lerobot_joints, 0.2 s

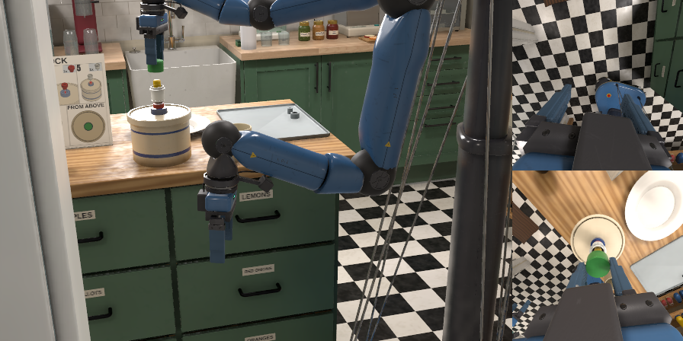R joints 2 69 45 0 -111 0, 748 -234 296, 5 0 -100, -3 -100 0, 44. L joints 22 3 111 0 -112 -17, 423 354 32, 4 2 -100, 9 -100 -1, 94. Torso joints 756. Base. Camera 109 1520 638, 19 -92 -35, -98 -19 -3
{"right_j1.pos": 1.6, "right_j2.pos": 69.1, "right_j3.pos": 44.7, "right_j4.pos": 0.0, "right_j5.pos": -111.2, "right_j6.pos": 0.0, "right_grip.pos": 46, "left_j1.pos": 21.9, "left_j2.pos": 2.9, "left_j3.pos": 111.1, "left_j4.pos": -0.1, "left_j5.pos": -111.6, "left_j6.pos": -16.8, "left_grip.pos": 100, "t1.pos": 756.3, "forward.pos": 0.0, "left.pos": 0.0, "turn_left.pos": 0.0}

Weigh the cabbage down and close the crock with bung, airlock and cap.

{"right_j1.pos": 1.6, "right_j2.pos": 70.4, "right_j3.pos": 41.3, "right_j4.pos": -0.2, "right_j5.pos": -110.3, "right_j6.pos": 0.0, "right_grip.pos": 36, "left_j1.pos": 21.9, "left_j2.pos": 2.9, "left_j3.pos": 111.0, "left_j4.pos": -0.1, "left_j5.pos": -111.6, "left_j6.pos": -16.8, "left_grip.pos": 100, "t1.pos": 756.3, "forward.pos": 0.0, "left.pos": -0.1, "turn_left.pos": 0.0}
